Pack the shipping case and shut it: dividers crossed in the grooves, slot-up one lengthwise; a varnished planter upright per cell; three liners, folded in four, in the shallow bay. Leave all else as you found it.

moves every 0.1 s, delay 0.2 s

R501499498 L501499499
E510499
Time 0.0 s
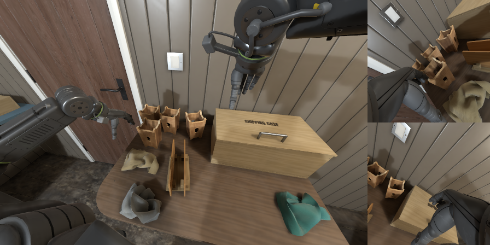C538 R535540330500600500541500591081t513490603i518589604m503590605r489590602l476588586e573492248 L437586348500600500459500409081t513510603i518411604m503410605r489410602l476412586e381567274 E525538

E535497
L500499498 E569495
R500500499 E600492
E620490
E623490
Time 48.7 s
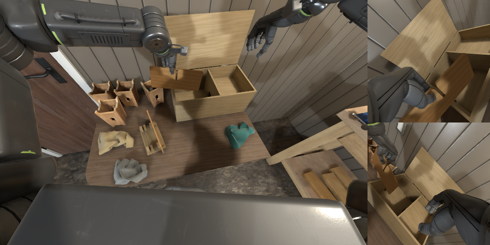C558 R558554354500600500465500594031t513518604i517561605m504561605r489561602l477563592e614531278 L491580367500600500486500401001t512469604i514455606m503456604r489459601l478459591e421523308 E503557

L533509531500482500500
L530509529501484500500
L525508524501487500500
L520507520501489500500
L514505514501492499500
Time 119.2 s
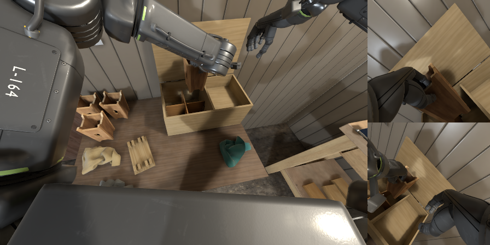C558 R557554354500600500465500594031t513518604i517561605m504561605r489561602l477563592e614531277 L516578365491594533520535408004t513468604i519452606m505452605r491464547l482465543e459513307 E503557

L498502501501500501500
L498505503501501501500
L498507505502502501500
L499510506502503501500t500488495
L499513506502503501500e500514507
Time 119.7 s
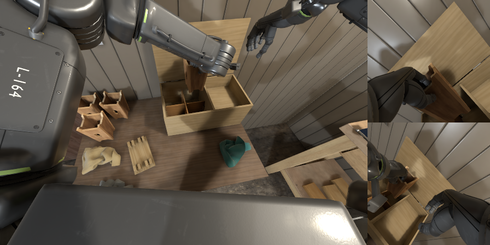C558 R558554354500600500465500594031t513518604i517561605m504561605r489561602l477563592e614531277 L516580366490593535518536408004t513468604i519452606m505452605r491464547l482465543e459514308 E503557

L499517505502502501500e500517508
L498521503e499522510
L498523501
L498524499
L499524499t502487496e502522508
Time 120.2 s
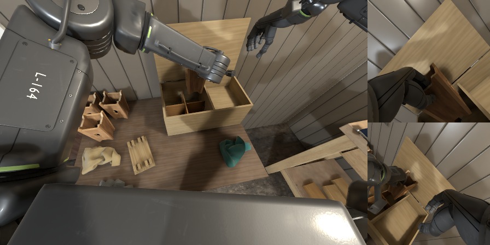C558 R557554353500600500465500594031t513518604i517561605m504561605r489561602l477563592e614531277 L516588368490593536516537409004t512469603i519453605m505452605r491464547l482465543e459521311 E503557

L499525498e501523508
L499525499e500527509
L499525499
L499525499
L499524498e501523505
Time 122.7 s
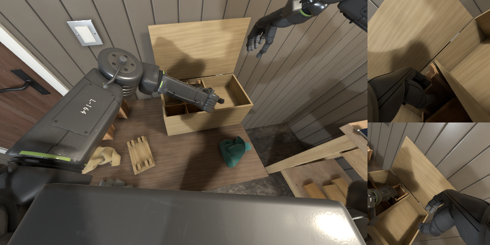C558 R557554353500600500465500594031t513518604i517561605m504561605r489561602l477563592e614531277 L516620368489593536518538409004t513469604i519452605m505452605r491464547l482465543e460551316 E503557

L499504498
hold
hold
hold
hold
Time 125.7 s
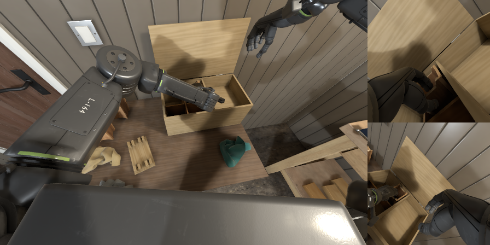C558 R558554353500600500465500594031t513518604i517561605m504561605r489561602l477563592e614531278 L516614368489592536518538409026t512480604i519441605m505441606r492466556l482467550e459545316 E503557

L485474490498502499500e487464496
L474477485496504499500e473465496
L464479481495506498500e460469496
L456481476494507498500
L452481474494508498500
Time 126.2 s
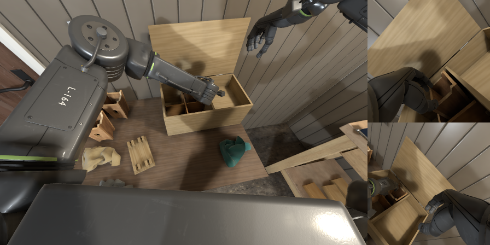C558 R557554354500600500465500594031t513518604i517561605m504561605r489561602l477563592e614531278 L511605365491593535516536408026t512480604i519441605m505441606r492466556l482467550e451532315 E503557

L450481472494508498500
L448482472493508498500e435479480
L447485473493507498500e435482475
L446488474494505498500e435493473
L445493475495502499500e437500471
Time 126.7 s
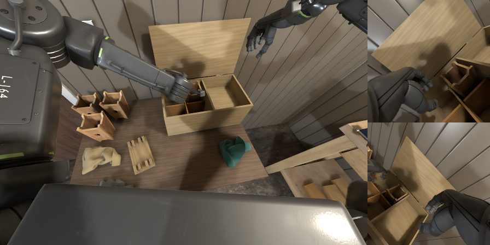C558 R558554354500600500465500594031t513518604i517561605m504561605r489561602l477563592e614532278 L489597353498596527505527404026t512480604i519441605m505441606r492466556l482467550e426522309 E503557

L444496476495500499500e442505469
L444499477495498500500e445505466
L443502478496497500500t500501500m500499499
L443503479496497500500e444521458
L443504479496497500500m500499500e442531452
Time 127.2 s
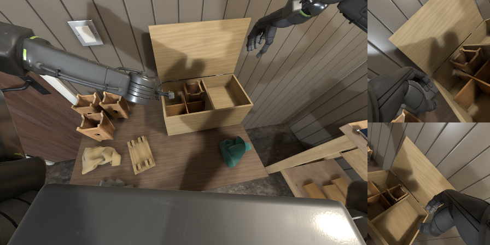C558 R558554354500600500465500594031t513518604i517561605m504561605r489561602l477563592e614531278 L469595344500598521504521402026t512480604i519441605m505441606r492466556l482467550e401523295 E503557

L444504479496497500500e444542447
L444504479496497500500i501499500e450546441
L444503479496497500500e456548435
L443503479496496500500e465546432
L443503479496496500500
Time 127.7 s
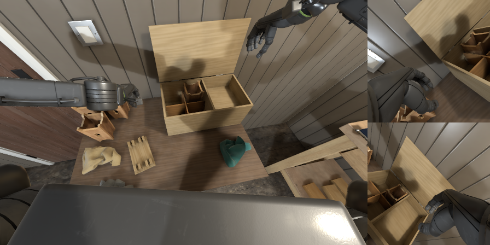C558 R558554354500600500465500594031t513518604i517561605m504561605r489561602l477563592e615532278 L446596336500599515508515402028t512481604i520440605m505440605r492466556l482467550e379539273 E503557

L443504479496496501500t501501500m500499500
L444503479496497501500
L444503479497497500500
L444503479496497500500
L445505479496497500500
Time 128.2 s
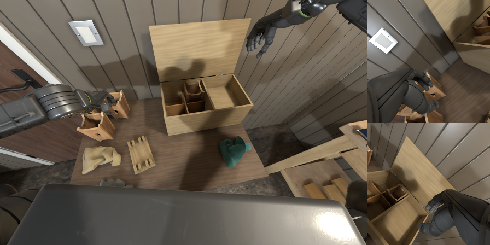C557 R558554354500600500465500594031t513518604i517561605m504561605r489561602l477563592e615532278 L420598327500600509514509401029t513481604i520440605m505439605r492466556l482467550e371555244 E503557

L450509481e508521456
L456515484498498501500
L467520488
L476523492499499500500
L485521495
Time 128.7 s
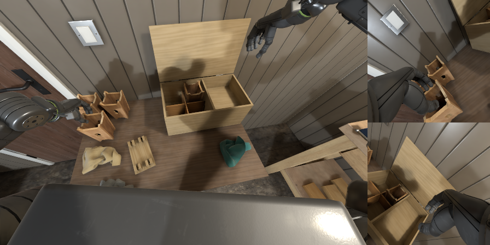C557 R558554354500600500465500594031t513518604i517561605m504561605r489561602l477563592e615532278 L400603320500600505517505402029t513482604i520440605m505439605r492466556l482467550e374563225 E503557

L491517497
L496510498
L498505498
hold
hold
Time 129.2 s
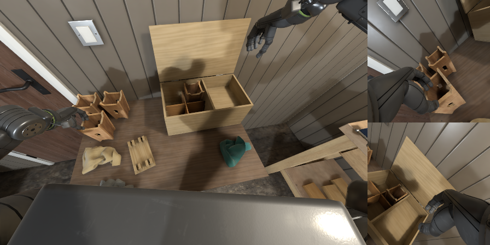C557 R558554354500600500465500594031t513518604i517561605m504561605r489561602l477563592e615532278 L396609319500600505517505402029t513482604i520440605m505439605r492466556l482467550e375564222 E503557

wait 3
L501499499
L502499500
hold
hold
L501499499
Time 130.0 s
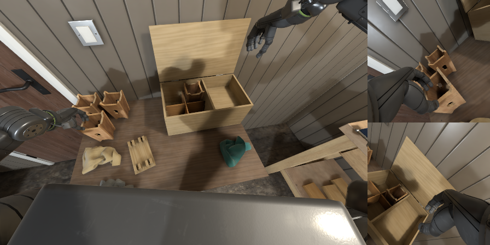C557 R558554354500600500465500594031t513518604i517561605m504561605r489561602l477563592e614532278 L396609319500600505517505402029t513482604i520440605m505439605r492466556l482467550e375564222 E503557

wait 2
L500504499
L500510499500500501500
L500516499e500503502
L501520498
L501520498
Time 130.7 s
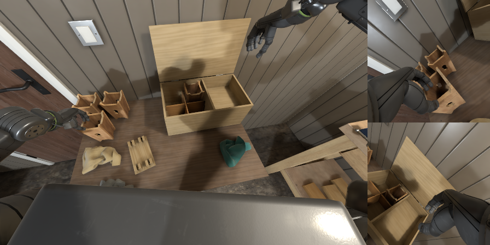C557 R558554354500600500465500594031t513518604i517561605m504561605r489561602l477563592e614532278 L396612319499600505517505402029t513482604i520440605m505439605r492466556l482467550e375564223 E503557

L501518498e498495503
L500517499e497493504
L500516499e497492506
L500515499e498495507
L501513499e498495507
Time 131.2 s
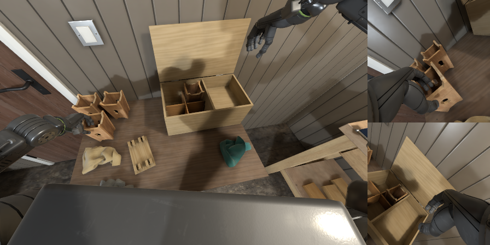C557 R558554354500600500465500594031t513518604i517561605m504561605r489561602l477563592e614532278 L396620319499600505517505402029t513482604i520440605m505439605r492466556l482467550e374563224 E503557

L501508499e498495505
hold
hold
hold
hold
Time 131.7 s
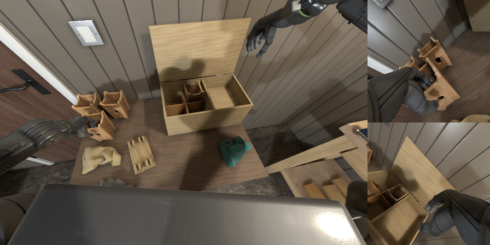C557 R558554354500600500465500594031t513518604i517561605m504561605r489561602l477563592e615532278 L396624319499600505517505402029t513482604i520440605m505439605r492466556l482467550e374561225 E503557

Lt500496500i500504500m500505500
hold
Lt500496500i500504500m500505500
Lt500496500i500504500m500505500
Li500504500m500505500
Lt500497500i500504500m500505500
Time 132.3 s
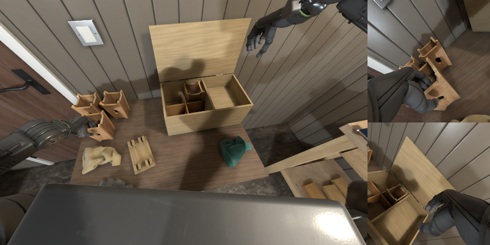C557 R558554354500600500465500594031t513518604i517561605m504561605r489561602l477563592e614531278 L396624319499600505517505402021t513478604i520444605m505445605r492466556l482467550e373561225 E503557

Lt500497500i500505500m500505500
Lt500496500i500505500m500505500
Li500505500m500505500
Lt499496500i499505500m500500499
Lt499496500i499505500
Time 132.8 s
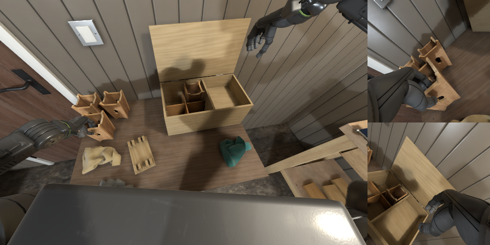C557 R558554354500600500465500594031t513518604i517561605m504561605r489561602l477563592e614531278 L396624319499600505517505402008t513472604i520452605m505452606r492466556l482467550e373561225 E503557

Lt500499500i499501500m500502499
L500500499t501493498i499504498m500506499r500500499l500500499
Lt502486495i498507497m500509497r500500497l501500498
Lt502482493i498509496m499509496
Ll501500498
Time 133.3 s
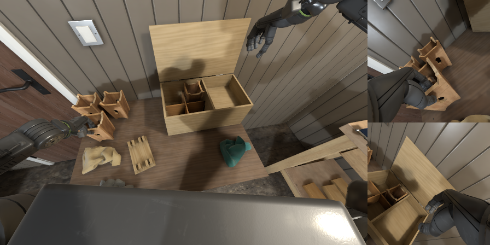C557 R558554354500600500465500594031t513518604i517561605m504561605r489561602l477563592e614531278 L396624319499600505517505402005t513471605i520453605m506453605r492466555l482467549e373561226 E503557

Li499509496m499510495r500500498l501500498
Lr500500498
Lr500500498l500500498
hold
Lt502482493i498508497m499509496r500500498l500500498
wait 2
L500496499501500501500m498510495r500499498l500499499
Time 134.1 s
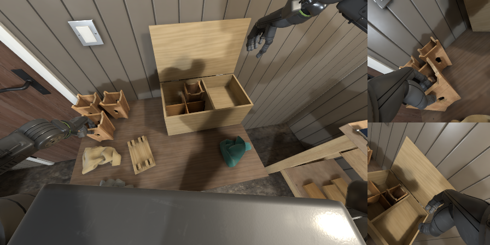C557 R558554354500600500465500594031t513518604i517561605m504561605r489561602l477563592e614531278 L396624319499600505517505402004t513470604i520454605m506454605r492466549l482467544e373561226 E503557

L500493499502500501500
L500489499503500501500e500495496
L501486498503500500500e500493494
L501484498504500500500
L501484498504500501500
L501484499504500501500
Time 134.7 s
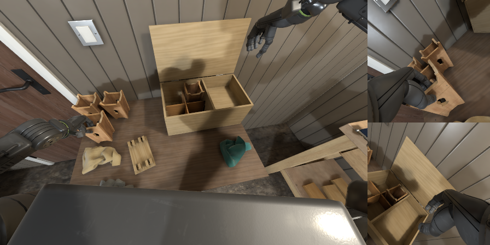C557 R558554354500600500465500594031t513518604i517561605m504561605r489561602l477563592e615531278 L396621318498600508517508402004t513470604i520453605m505454606r492465548l482466544e374560223 E503557

L501483499504500501500t502484494i497510496m499511494r500499499l500499499
L501481499
L501477499503501500500
L502472499503501500500
L502468500503502500500
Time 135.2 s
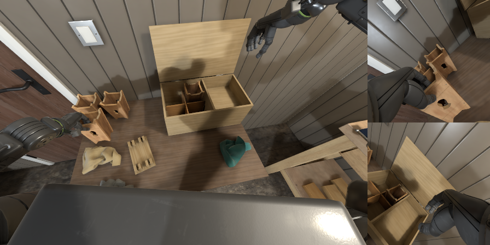C557 R558554354500600500465500594031t513518604i517561605m504561605r489561602l477563592e615532278 L396614319498599512517513402004t513469604i519453606m504454606r492465547l482465543e375560220 E503557

L502462500503502501500e502502495
L503458500504502501500
L503454500505502501500
L503453500505502501500
L503453500504503501500t501485494r499499500
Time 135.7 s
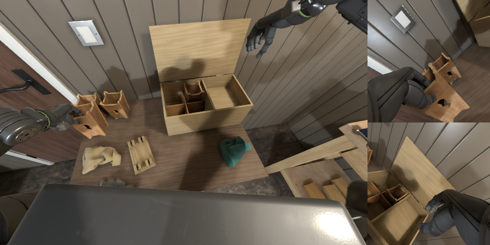C557 R558554354500600500465500594031t513518604i517561605m504561605r489561602l477563592e615532278 L397600319497599517514517402004t513469604i519452606m504454606r492465547l482465543e375560218 E503557

L504453501504503501500
L509456506505503500500e496500511
L514461512505503500500
L522470519505503500500
L527479525504504501500
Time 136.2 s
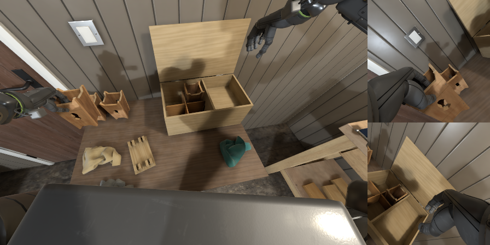C557 R558554354500600500465500594031t513518604i517561605m504561605r489561602l477563592e615532279 L400579322497597524510524403004t513469604i519452606m504454606r491464547l482465543e374559221 E503557

L532486529504504500500
L533489530504503500500t500485495m501511494
L534490529504503500500
L535491528504503500500
L537492526504504500500
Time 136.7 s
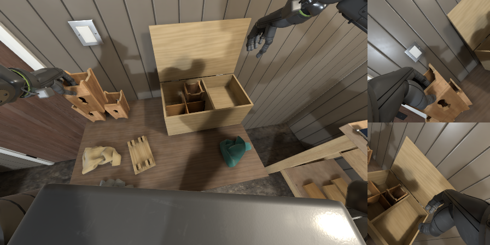C557 R558554354500600500465500594031t513518604i517561605m504561605r489561602l477563592e615531278 L410573332498596528506528404004t513470604i519453606m506454606r491464547l482465543e371553237 E503557

L539493524504503500500
L541495521504501500500m496512493
L543496519503499500500
L544497515502497500500i499508497e514483551
L545498512502496500500t502484494m503510494e517481551
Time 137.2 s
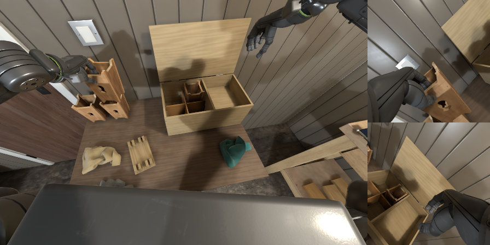C558 R558554354500600500465500594031t513518604i517561605m504561605r489561602l477563592e615531278 L426571343499595532503532405004t512470604i519454605m504454606r491464547l482465543e373548257 E503557

L546498510502496500500
L546499509502496500500
L547499508501497500500e528479549
L546500508501496500500e533473547
L546500508501496500500e538466544
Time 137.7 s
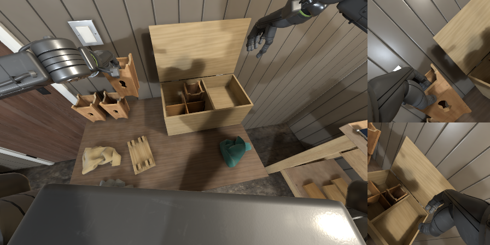C558 R558554354500600500465500594031t513518604i517561605m504561605r489561602l477563592e614531278 L444571349497594534508534406004t513471604i520453606m507454605r491464547l482465543e381540277 E503557

L546500508502496500500t500484494m497511493e544460540
L546499508502496501500e548457536
L545499507e552457531
L544499507501496500500m502510495e553462527
L543500507501497500500e554467523
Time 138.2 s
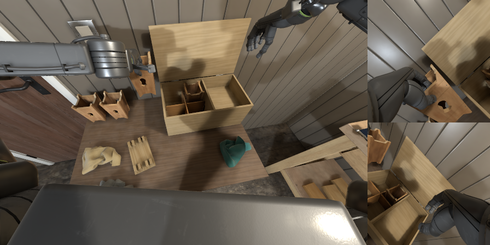C558 R558554354500600500465500594031t513518604i517561605m504561605r489561602l477563592e614531278 L463571353495594535513535407004t512471604i519453606m502455605r491464547l482465543e399525294 E503557

L539501508501497500500e551474519
L534504509501497500500e547479515
L528507510e542484512
L523510511e537487509
L518510511e532489506
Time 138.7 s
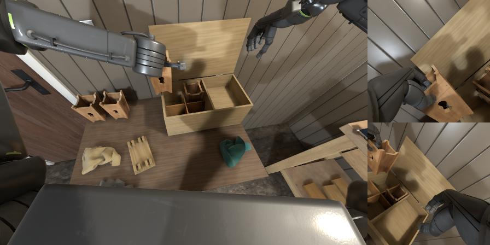C558 R558554354500600500465500594031t513518604i517561605m504561605r489561602l477563592e614531278 L480573357493593535517536408004t513471604i520453606m505454606r491464547l482465543e419513301 E503557

L514510510e528491504
L510508508t500484494m500512493e521495503
L507506505
hold
hold
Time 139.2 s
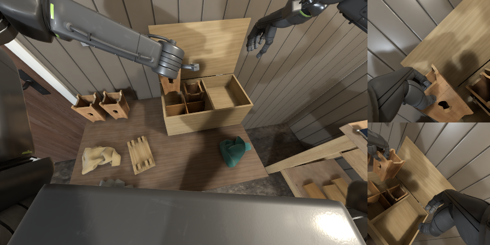C558 R558554354500600500465500594031t513518604i517561605m504561605r489561602l477563592e614531278 L487577361493593535518536408004t513471604i520453606m507454606r491464547l482465543e430510303 E503557

hold
L499499499
hold
hold
Lt501484494i499507497m496513492
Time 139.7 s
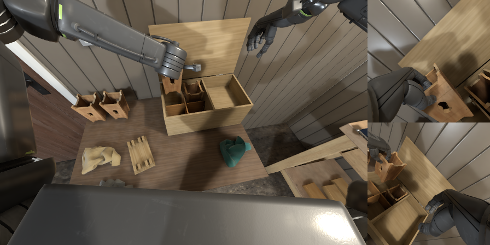C558 R558554354500600500465500594031t513518604i517561605m504561605r489561602l477563592e614531278 L488578362493593535518536408004t512471604i519454605m508454605r491464547l482465543e430510304 E503557

hold
L498499498
hold
Li499505498
hold
hold
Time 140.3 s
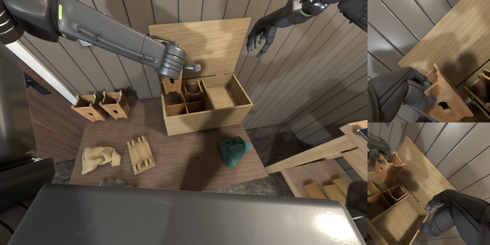C558 R558554354500600500465500594031t513518604i517561605m504561605r489561602l477563592e614531278 L487578362493593535518536408004t513472604i520455605m508455605r491464547l482465543e430510304 E503557

L499499499501500500500
L499501499t502483494
L499503499502499500500
L499504500503499500500
L500506500503498500500e509502504
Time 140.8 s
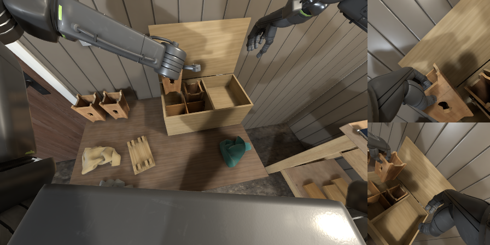C558 R558554354500600500465500594031t513518604i517561605m504561605r489561602l477563592e614531278 L487578362493593536518537409005t514472604i520454605m508455605r491464547l482465543e430510304 E503557

L500507500504498500500e512500503
L499509500505498501500e515498503
L499510500505498501500e516499503
L499513500504498501500e514503505
L499516500e511508507
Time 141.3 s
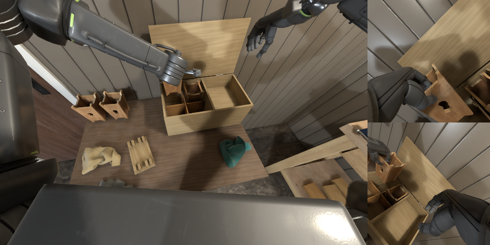C558 R558554354500600500465500594031t513518604i517561605m504561605r489561602l477563592e614531278 L487582363491591540520541411005t514472604i520454605m508455605r491464547l482465543e435511305 E503557

L499520499501499500500e508513508
L499523499e507515509
L499525498e507517510
L499525498e507517510
L499525498
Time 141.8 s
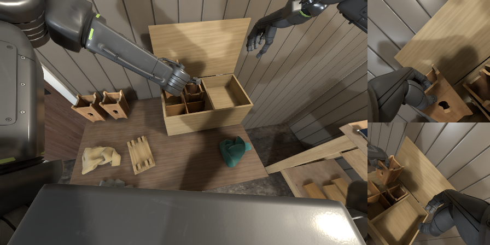C558 R558554354500600500465500594031t513518604i517561605m504561605r489561602l477563592e614531278 L487589363490590542521543412005t514472604i520454605m508455605r491464547l482465543e438515308 E503557

L499526499
L499526499e502524510
L499525499e503523509
L499523498
L499519498
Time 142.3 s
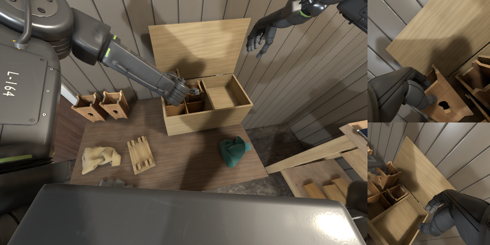C558 R558554354500600500465500594031t513518604i517561605m504561605r489561602l477563592e614532278 L487601363490590542521543412005t514472604i520454605m508455605r491464547l482465543e440523312 E503557

L499514498
L499509499
L499505499
L499502499
hold
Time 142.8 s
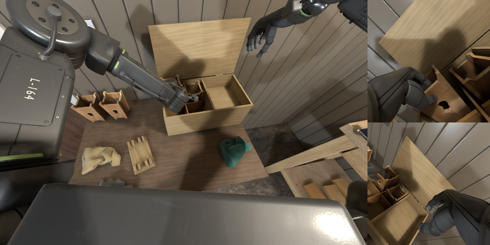C558 R558554353500600500465500594031t513518604i517561605m504561605r489561602l477563592e614531278 L487608363490590542521543412005t514472604i521454605m508455605r491464547l482465543e441528314 E503557

hold
hold
L499502499501501500500
L499506499501503500500
L499511499500505500500
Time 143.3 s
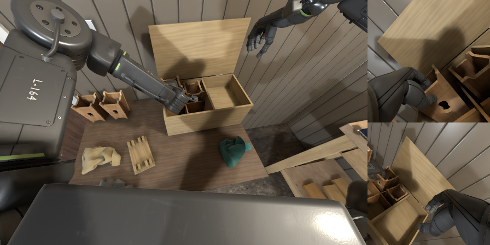C558 R558554353500600500465500594031t513518604i517561605m504561605r489561602l477563592e614531278 L487609363490590542521543412005t514472604i521454605m508455605r491464547l482465543e441528314 E503557

L499514499500506500500
L499515499500505500500e492518504
L499514498501504500500t502483494m497512493e492520504
L499514498e496519504
L499514499m499510494e500515503
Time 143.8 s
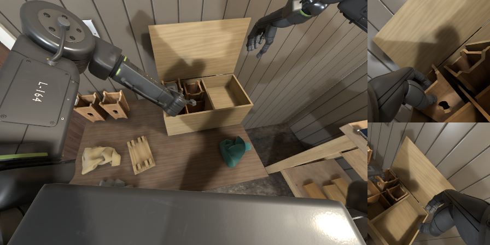C558 R558554353500600500465500594031t513518604i517561605m504561605r489561602l477563592e614531278 L487615363493590543515543411005t514471604i521454605m506455605r491464547l482465543e439534315 E503557

L499512499m504505497e501510502
L499510499
L499508499t499483494i498507497m500509495
L499507499t498484495i498508497m499511494
hold
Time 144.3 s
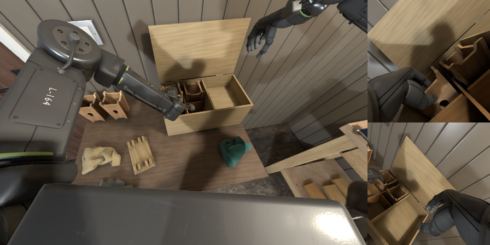C558 R558554353500600500465500594031t513518604i517561605m504561605r489561602l477563592e614531278 L487620363494590543514544411005t516471604i521452606m506454605r491464547l482465543e439538316 E503557

hold
Lm497512493
hold
hold
L499501499t499492497i499504498m500506497
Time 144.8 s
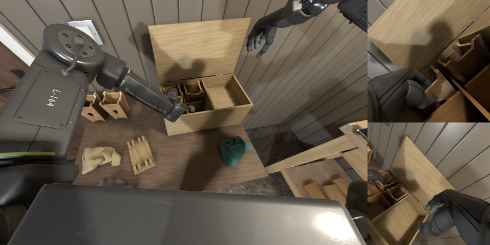C558 R558554354500600500465500594031t513518604i517561605m504561605r489561602l477563592e614531278 L487621364494590543514544411004t516471605i521452606m505455605r491464547l482465543e439539316 E503557

Lt501500500i500501500m502501500
Lt500501500i500499500m502499500
Lt500502500i500499500m501499500
Lt500502500i500498500m501498499
Lt500503500i500497500m501498499
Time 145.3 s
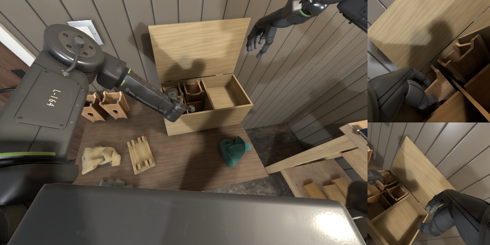C558 R558554354500600500465500594031t513518604i517561605m504561605r489561602l477563592e614531278 L488621363494590543514544411008t516473605i521451606m507453606r491464547l482465543e440540316 E503557

Lt498508500i500492500m500489500r500502502l500501503
Li499492500m499489500r500501503
Lt497504499m498492500r500502506l500502505
Lt498501500
Lr500500503l500500502
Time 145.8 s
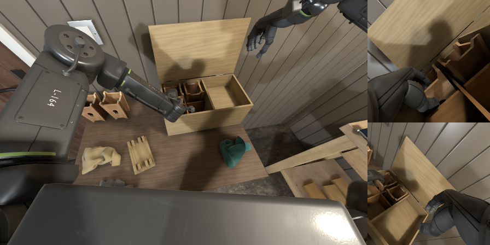C558 R558554354500600500465500594031t513518604i517561605m504561605r489561602l477563592e614531278 L488621363493590543514544411025t515480605i521443606m507442605r491465550l481466545e440540316 E503557

Lr500500502l501500501
Ll501500501
Lr500500502
Ll500500501
Ll500500501
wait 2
L499494499
L499488499
